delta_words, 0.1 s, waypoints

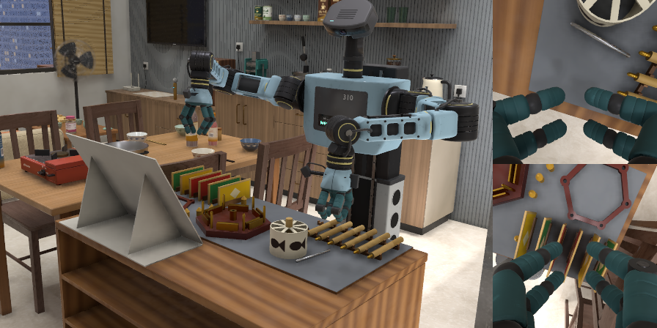R -156 351 1759, -7 99 -16, -92 0 40, 24, tips 19 -20 131, 19 20 131, -19 20 131, -19 -20 131. L 214 465 1232, -5 100 -6, 44 8 90, 16, tips 19 16 109, 19 -16 109, -19 -16 109, -19 16 109. Base. Camera 590, 0 25 97, 100 -2 0

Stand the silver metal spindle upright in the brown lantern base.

R right 0t500500500i500501499m500501499r500499499 L up 3 away 6 tipnear 1 cw 12t500500500i500500500m500500500r500500500 B500500500
